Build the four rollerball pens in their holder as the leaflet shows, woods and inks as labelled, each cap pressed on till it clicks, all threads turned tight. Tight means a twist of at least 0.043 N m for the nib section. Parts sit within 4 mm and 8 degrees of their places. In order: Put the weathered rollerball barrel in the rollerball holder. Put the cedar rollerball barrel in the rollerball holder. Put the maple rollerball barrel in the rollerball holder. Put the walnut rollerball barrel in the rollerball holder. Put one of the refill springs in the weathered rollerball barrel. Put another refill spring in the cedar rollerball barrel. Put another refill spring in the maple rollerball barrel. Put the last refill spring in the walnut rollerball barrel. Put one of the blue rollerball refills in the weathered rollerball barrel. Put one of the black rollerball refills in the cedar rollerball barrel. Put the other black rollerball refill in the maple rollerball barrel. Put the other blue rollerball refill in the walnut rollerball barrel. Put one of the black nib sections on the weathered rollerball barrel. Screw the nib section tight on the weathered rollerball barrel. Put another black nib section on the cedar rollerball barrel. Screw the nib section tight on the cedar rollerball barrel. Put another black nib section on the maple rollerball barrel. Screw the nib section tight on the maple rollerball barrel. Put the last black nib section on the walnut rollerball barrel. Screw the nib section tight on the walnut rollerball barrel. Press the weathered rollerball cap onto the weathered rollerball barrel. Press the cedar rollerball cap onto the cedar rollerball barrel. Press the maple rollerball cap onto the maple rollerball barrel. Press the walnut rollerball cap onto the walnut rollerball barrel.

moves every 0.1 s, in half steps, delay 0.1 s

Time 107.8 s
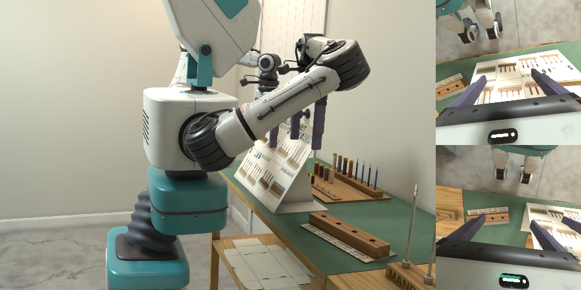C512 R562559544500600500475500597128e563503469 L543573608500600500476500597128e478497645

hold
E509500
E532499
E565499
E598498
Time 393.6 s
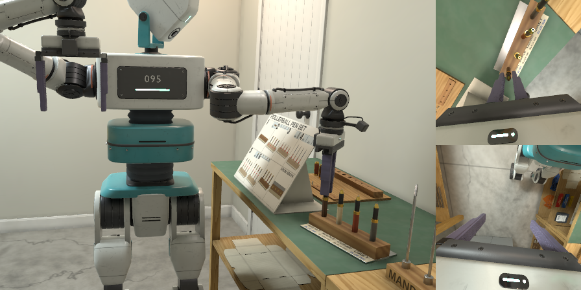C512 R413536511500600500598500520128e343491528 L580595542500600500459500409021e506530529

L500500500500440500500
L500500500502478499500
hold
L500500500500502500479
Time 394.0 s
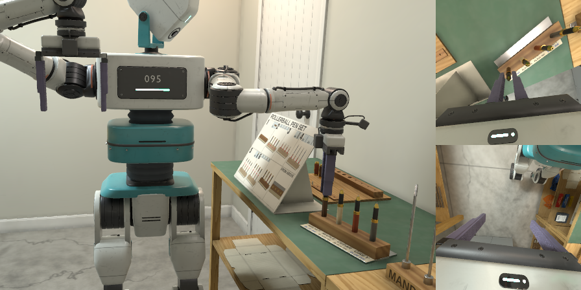C512 R413536511500600500598500520128e343491528 L580594542500600500496500400021e506529529

hold
hold
hold
hold
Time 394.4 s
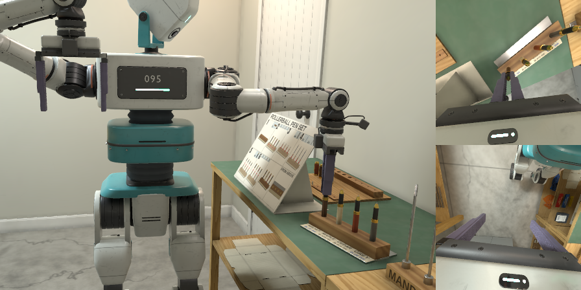C512 R413536511500600500598500520128e343491528 L580594542500600500495500400011e506529529

hold
L500504500500508500500
L500514500500522500500
L500520500500546500500
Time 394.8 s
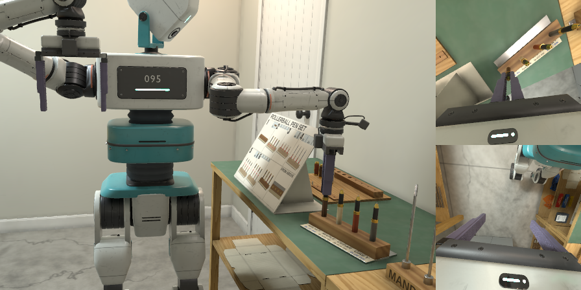C512 R413536511500600500598500520128e343491528 L580595542500600500490500400011e506529529

L500522500500574500500
L500520500500590500500
L500518500503594501500
L500518500503594501500
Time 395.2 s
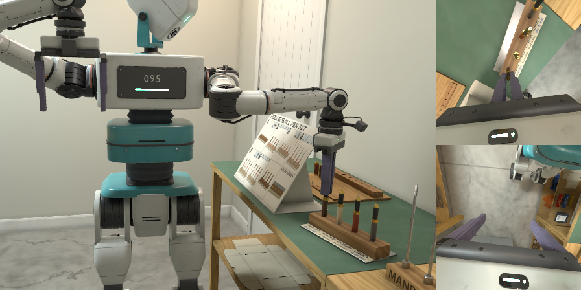C512 R413537511500600500598500520128e343491528 L580595542501600499439500421011e506530529

L501516502501594502500
L499516503501596502500
L499518503502596499500
L499518503502594499500
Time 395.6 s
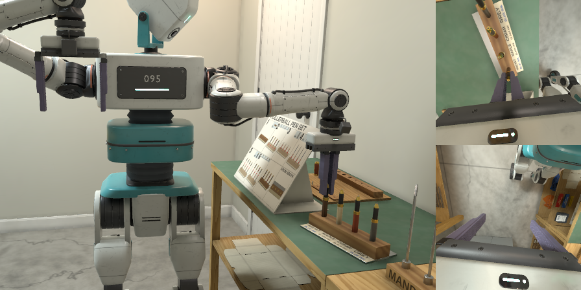C512 R413537511500600500598500520128e343491528 L580595542500600499404500472011e506533529

L501516502503594501500
L501516502503596501500
L501518502502596499500
L500518500502594499500
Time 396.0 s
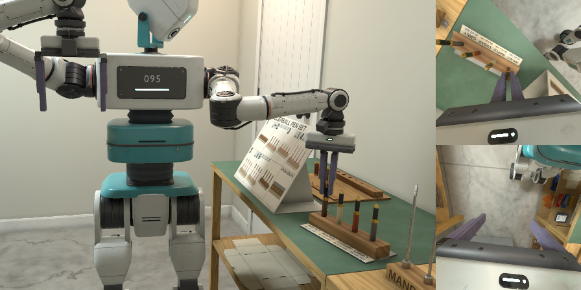C512 R413537511500600500598500520128e343491528 L580595542500600499409500542011e507535530

L500516500502596499500
L500516500501596502500
L500518500501596502500
L500518500500596500500
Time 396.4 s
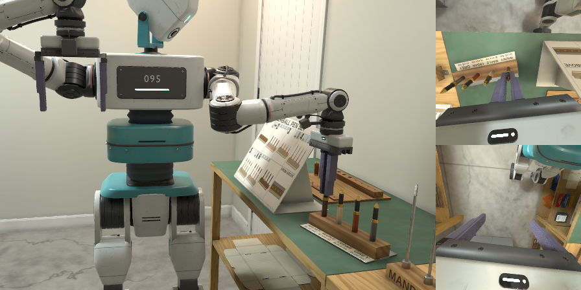C512 R413536511500600500598500520128e343491528 L580595542500600500467501594011e507538530

L500518500502596499500
L500518500503596501500
L498518501501570502500
L498518501501532502500
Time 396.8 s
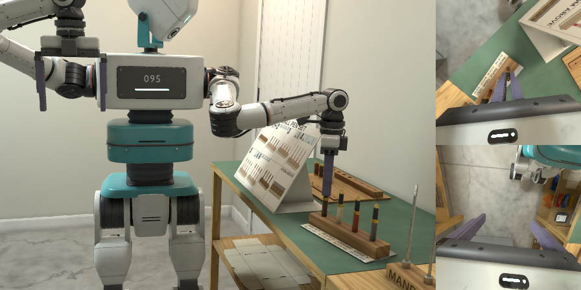C512 R413536511500600500598500520128e343491528 L580595542501600500534500594011e507542531

hold
hold
L498516501
L498510501
L498502501501500502513
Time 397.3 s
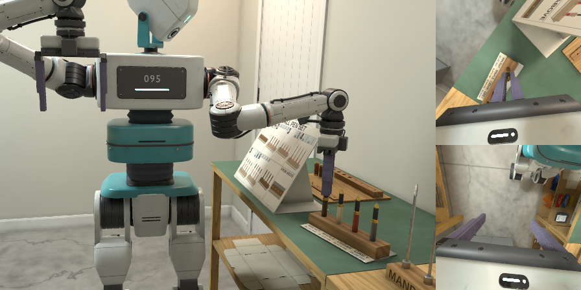C512 R413536511500600500598500520128e343491528 L580595542501600500541500591011e507542531

hold
L498502501
hold
L500500500
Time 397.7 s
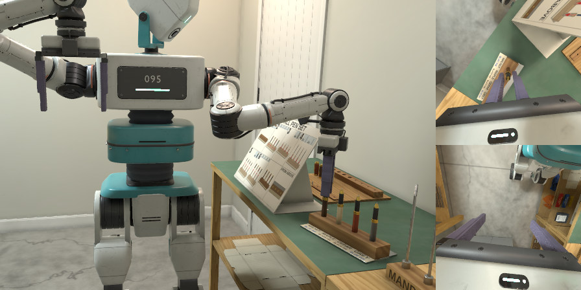C512 R413536511500600500598500520128e343491528 L580595542500600500541500591024e507542531

hold
hold
L500478500500498500500
L500456500500494500500e502470493
L500434500500490500500e500436487
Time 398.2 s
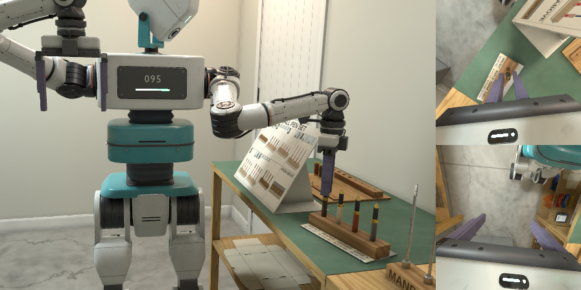C512 R413536511500600500598500520128e343491528 L580595542500600500541500591024e507541531

L504424505500488500507e507430489
L526438534500486500500e534432495
L549464566502484499500e557436500
L559490583500484500500e572452508
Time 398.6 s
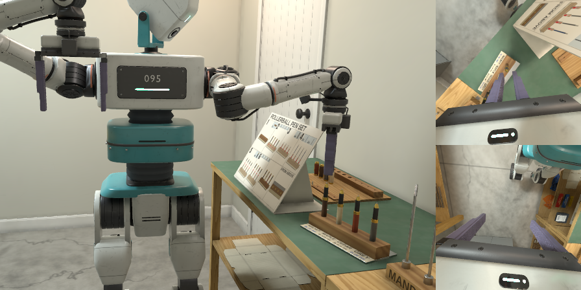C512 R413536511500600500598500520128e343491528 L581580543500600500534500594024e511527529

L563506589500484500500e583478515
L558514592502484499500e587496521
L551514595502486499500e582504525
L542514600502486499500e577502529
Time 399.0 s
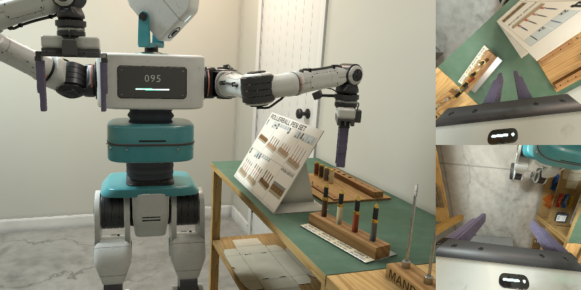C512 R413536511500600500598500520128e343490528 L594578562500600500522500598031e529521532

L535514604500486500500
L529514604499484498500
L523514606501482497500
L517514608502482499500
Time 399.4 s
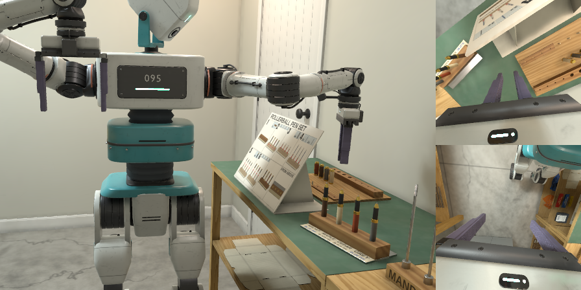C512 R413536511500600500598500520128e343490528 L603582587500600499509501600031e546521540

L515514609502484499500
L511514608502484499500
L509512609500484500500
L509512609500484500500
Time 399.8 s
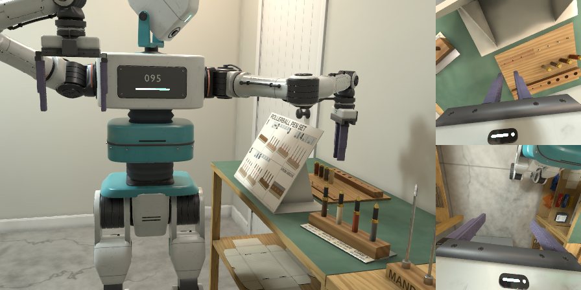C512 R413536511500600500598500520128e343490528 L607585608500600500498500600031e561522552

L511514608502484499500
L511516608502482499500
L508516607501482497500
L508524605501484497500
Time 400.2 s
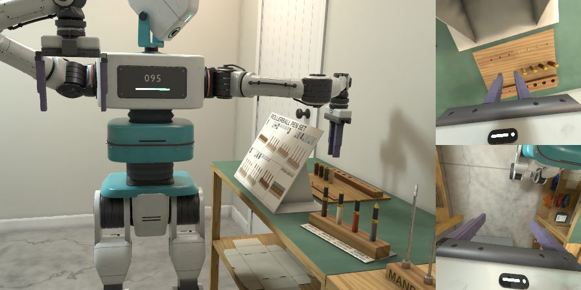C512 R413536511500600500598500520128e343490528 L609588635499600499483500599031e574523569

L510534598502486499500
L507542571
L505544540
L503534514501500497500
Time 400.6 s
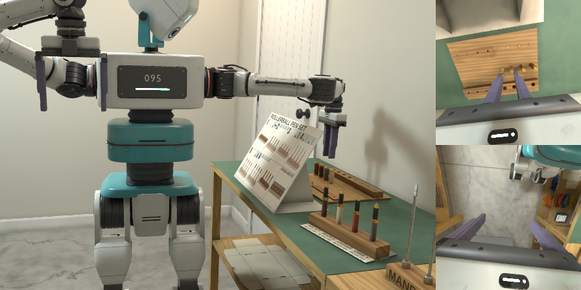C512 R413536511500600500598500520128e343490528 L610595656499600499474500597031e581524587

L501522502
L500512500
L500506500
hold
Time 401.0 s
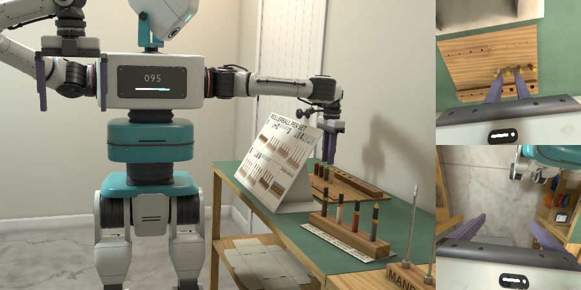C512 R413536511500600500598500520128e343490528 L611601658500600500474500597031e582524589

hold
L499520498
L499538498
L500542500
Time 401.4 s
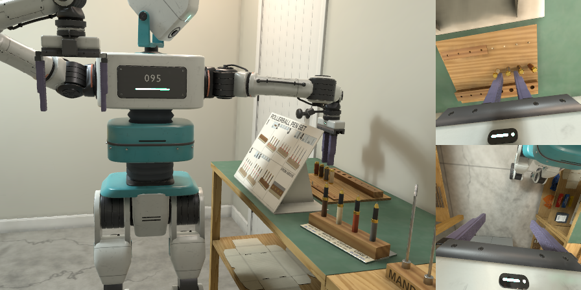C512 R413536511500600500598500520128e343490528 L611603658500600500474500597031e582525589

L500534500
L500518500
L500506500
hold
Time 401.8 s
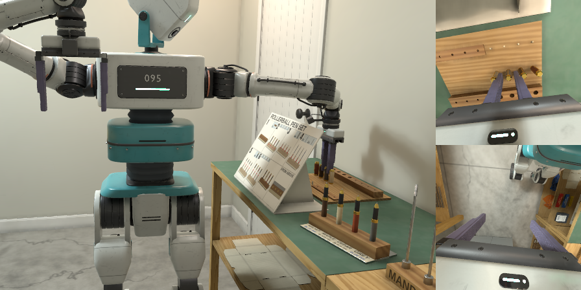C512 R413536511500600500598500520128e343490528 L611610658500600500474500597031e582525590

L500500500500500500469
hold
hold
hold
hold
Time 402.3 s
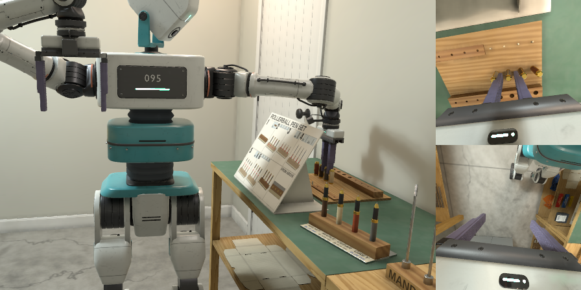C512 R413536511500600500598500520128e343490528 L611610658500600500474500596023e582525590

hold
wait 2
L500476500
L499448498
L499422490
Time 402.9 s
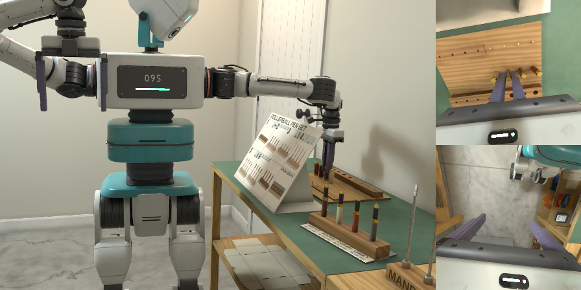C512 R413536511500600500598500520128e343490528 L611610658500600500474500596016e582525590

L498408482
L497408459
L496420438
L494440418499496503500
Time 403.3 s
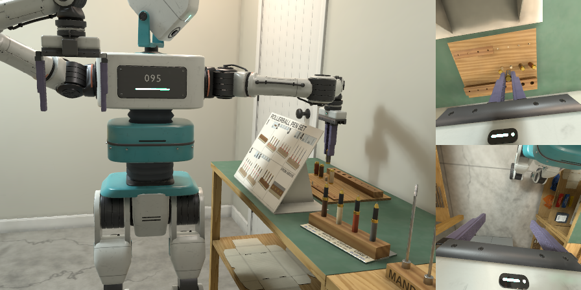C512 R413536511500600500598500520128e343490528 L610592655501600501474500596016e580523583

L493458403499494503500
L493474397498494501500
L492486393498494501500
L494490392
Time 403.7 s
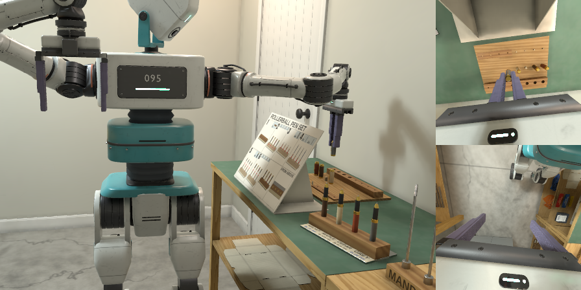C512 R413536511500600500598500520128e343490528 L609579633501600500470500595016e573522567

L494492392501496502500e442482429
L494492394e437468432
L492490393498496501500
L492490395498496501500
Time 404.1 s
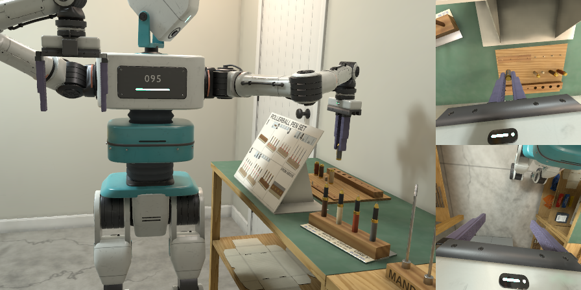C512 R413537511500600500598500520128e343491528 L608577609500600501467499595016e560519551

L494490394500496500500
L494490392500496500500
L494492392498496501500
L494492394498496501500
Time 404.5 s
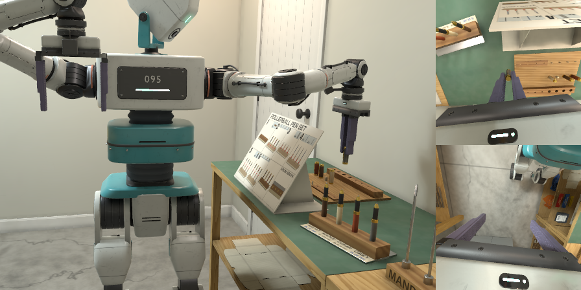C512 R413536511500600500598500520128e343491528 L606575585500600501464499593016e547519540

L494490394498496501500
L492490393498496501500
L492490393497496499500
L494490394497496499500e464492487
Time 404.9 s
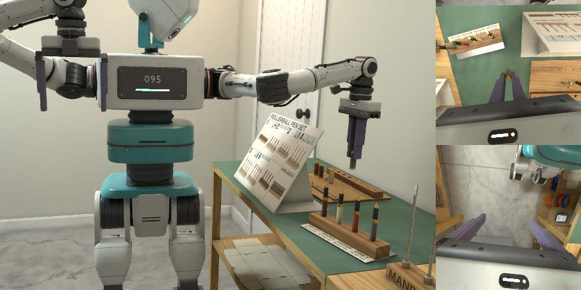C512 R413536511500600500598500520128e343491528 L605573565500600501461499592016e536520535

L494490394498496501500e474488492
L494492392500496500500e481492494
L494492392500496500500e486492496
L494490394497496499500e491486499
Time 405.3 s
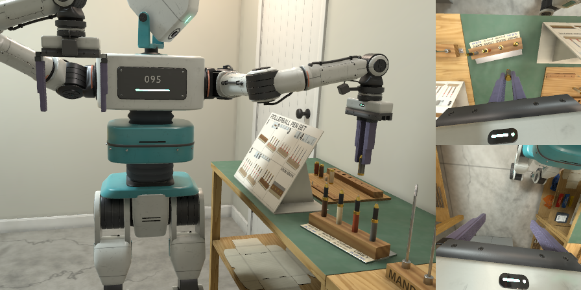C512 R413536511500600500598500520128e343491528 L603571538500600501458499591016e530518532

L494492394496494499500
L494494392497494499500
L494498399
L497508423497498499500
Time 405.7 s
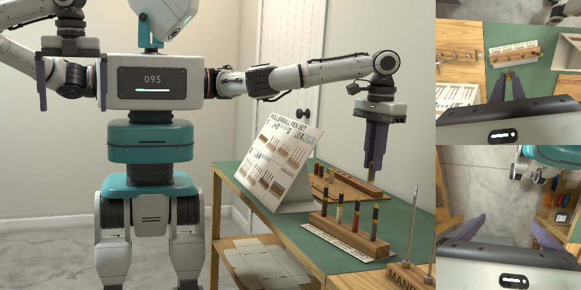C512 R413536511500600500598500520128e343491528 L601569514500600501455499589016e530516533

L498518450
L501520477
L502516493
L502510499
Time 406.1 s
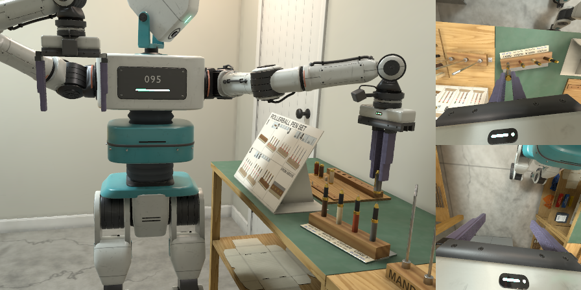C512 R413536511500600500598500520128e343491528 L601572502500600500454500589016e533517534

L500506500
hold
hold
hold
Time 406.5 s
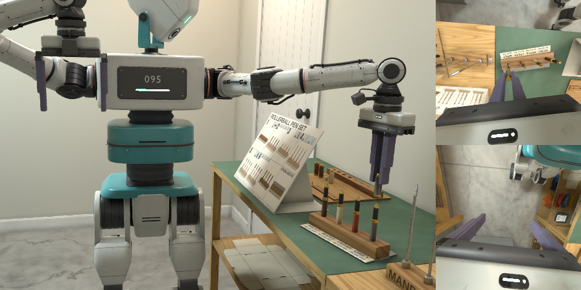C512 R413536511500600500598500520128e343491528 L601573502500600500454500589016e533518534

L503514501
L503528501
L501536502
L500538500
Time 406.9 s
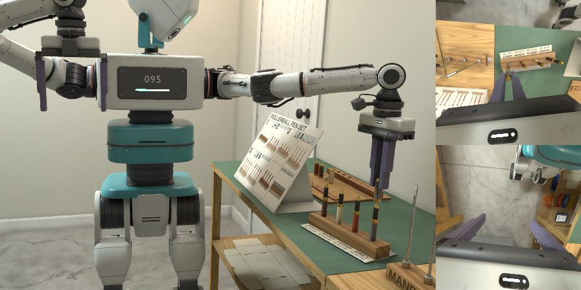C512 R413536511500600500598500520128e343491528 L601577502500600500454500589016e533520534

L500540500
L500542500e499516498
L500534500
L500522500
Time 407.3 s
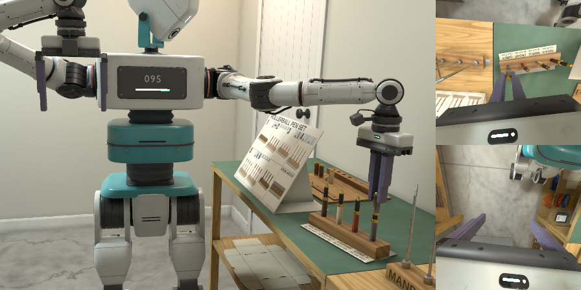C512 R413536511500600500598500520128e343491528 L601586502500600500454500589016e532524533

L500518500
L500514500
L500516500
hold
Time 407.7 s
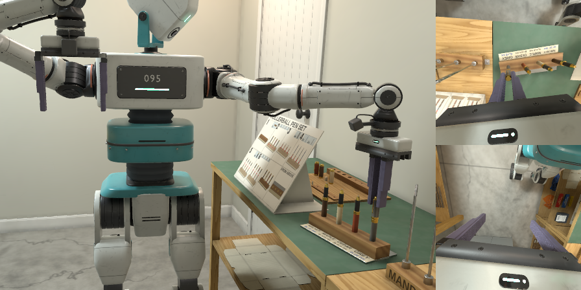C512 R413536511500600500598500520128e343491528 L601588502501600500454501589016e532525533

hold
L500506500
L500502500501500502515
L500500500
hold
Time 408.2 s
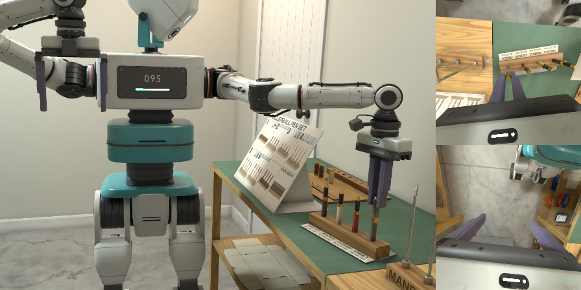C512 R413537511500600500598500520128e343491528 L601588502501600500454500589016e532525533

hold
hold
hold
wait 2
L500488500
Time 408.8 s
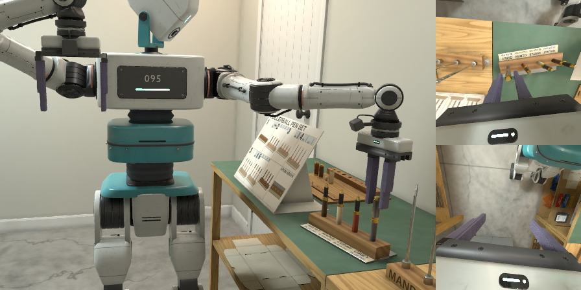C512 R413536511500600500598500520128e343491528 L601588502500600500454500589031e532525533

L500476500
L500462500
L501456508
L501460542
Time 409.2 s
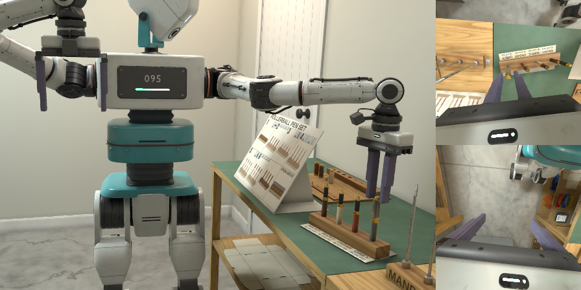C512 R413536511500600500598500520128e343491528 L601583502500600500454500589031e533523533

L501470578e476484491
L503486598500502500500
L501500605500506500500
L501508605503506501500
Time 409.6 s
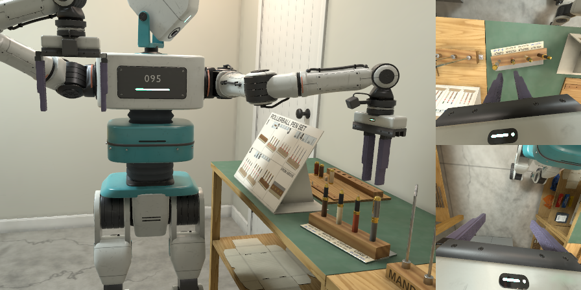C512 R413536511500600500598500520128e343491528 L601577514500600499454501589031e528520532

L502510607503504501500
L504510608503504501500
L504510606503504501500e516504503
L504510606502504499500
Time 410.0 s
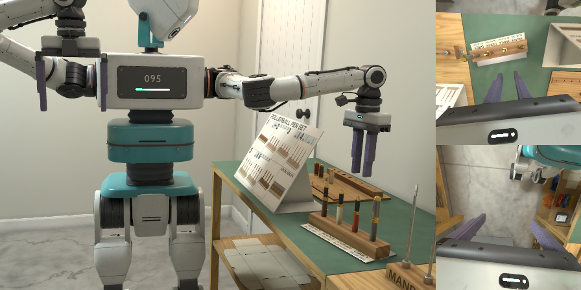C512 R413536511500600500598500520128e343491528 L602579540500600499458501591031e528523532

L502508607502504499500
L502508607503504501500
L503510604
L503512604503502501500
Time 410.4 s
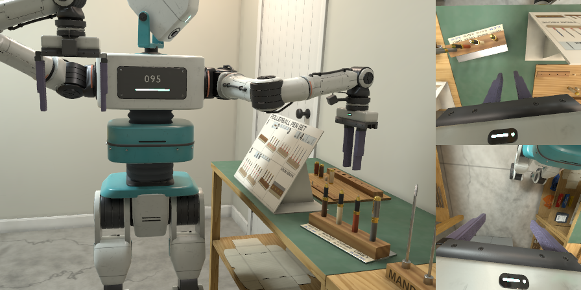C512 R413536511500600500598500520128e343491528 L602580561501600499460501592031e534524534

L501510605502504499500
L501508605500504500500
L503508604500504500500
L503510604
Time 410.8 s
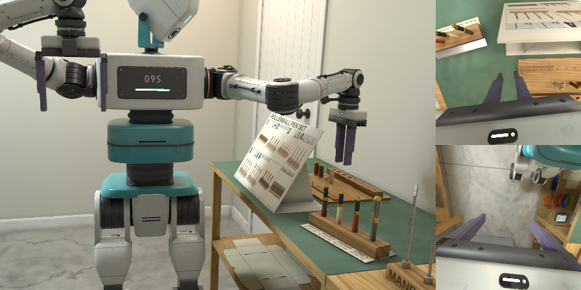C512 R413536511500600500598500520128e343491528 L603583587500600499463501593031e546525540

L503510604502504499500
L504508606
L504508606503504501500
L503510604
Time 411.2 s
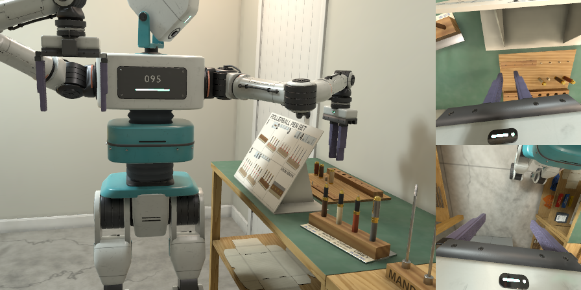C512 R413536511500600500598500520128e343491528 L604585610500600499466501594031e560526550

L503510604502504499500
L503508604
L501508605500504500500
L502510607500504500500
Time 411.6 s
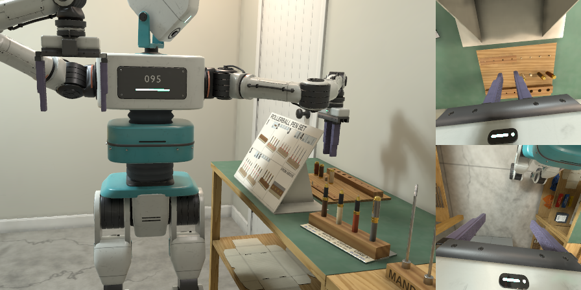C512 R413536511500600500598500520128e343491528 L604587633500600500468500595031e572526566

L504510606502504499500
L503512604502504499500
L503514602501506497500
L504522600
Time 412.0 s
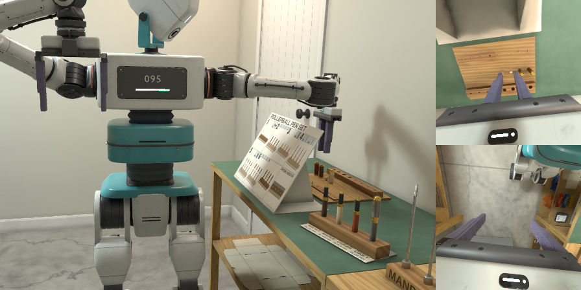C512 R413536511500600500598500520128e343491528 L605589654499600499471500596031e581525586

L503532590
L502540563502500499500
L502542531
L503532509
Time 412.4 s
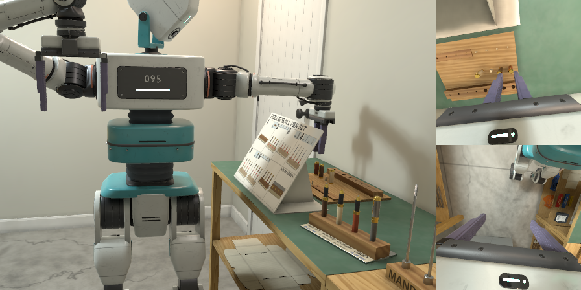C512 R413536511500600500598500520128e343491528 L605596676500600499474501596031e584525604

L501518502
L500510500
hold
hold
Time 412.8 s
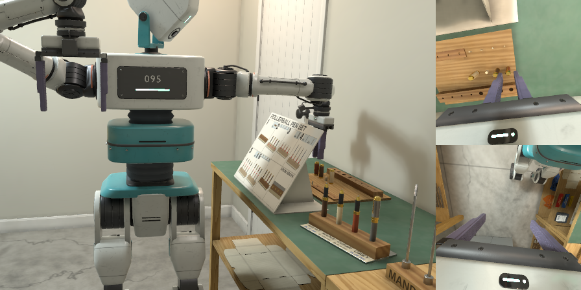C512 R413536511500600500598500520128e343491528 L606601677500600500474500596031e584525606

hold
L497520499
L497540499
L497544499
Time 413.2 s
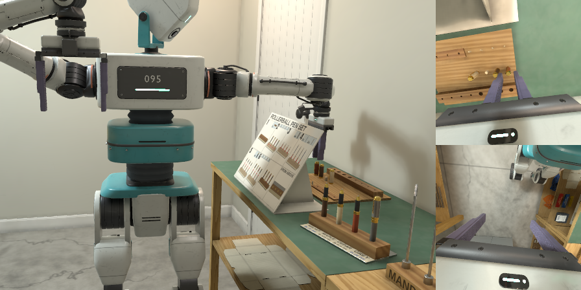C512 R413536511500600500598500520128e343491528 L605603677500600500474500596031e584525606

L499536498
L500520500
hold
L500500500
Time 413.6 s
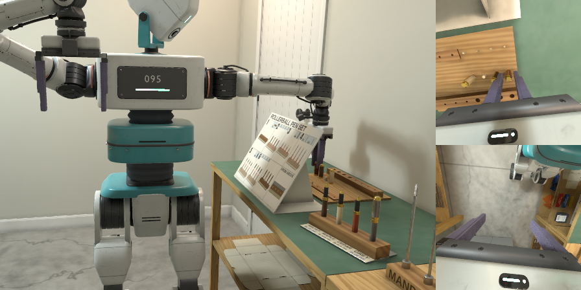C512 R413536511500600500598500520128e343491528 L605610677500600500474500596031e584525607

L500500500500500500469
hold
hold
hold
hold
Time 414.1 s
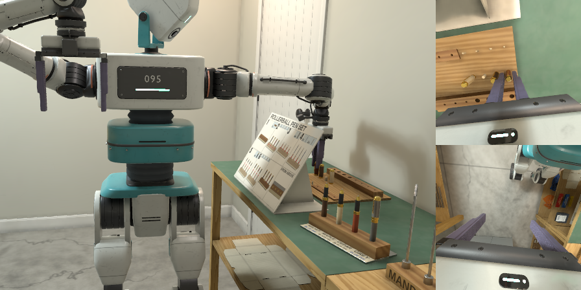C512 R413536511500600500598500520128e343491528 L605610677500600500473500596017e584525607

hold
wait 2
L502474499
L501448497
L499422490
